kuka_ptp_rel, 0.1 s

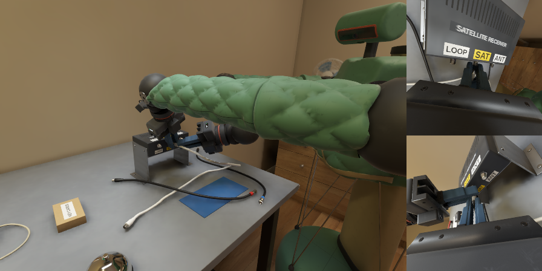R joints 93 -6 -98 98 -157 105 162, 727 322 127, 94 -9 -31, -32 -52 -79, 6. L joints 104 60 -102 101 -59 75 2, 761 310 124, -8 -46 -88, -55 -72 43, 11. Torso joints 505. Camera 581 975 383, 11 -94 -32, -99 -12 2

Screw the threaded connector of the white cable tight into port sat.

R: PTP_REL {A1 -0.02, A2 -0.04, A3 -0.02, A4 -0.05, A5 -0.01, A6 -0.02, A7 -0.01}
R: GRIP(0.0)
L: PTP_REL {A1 2.11, A2 -0.51, A3 -1.64, A4 3.78, A5 -9.96, A6 0.08, A7 4.24}
L: GRIP(0.0)
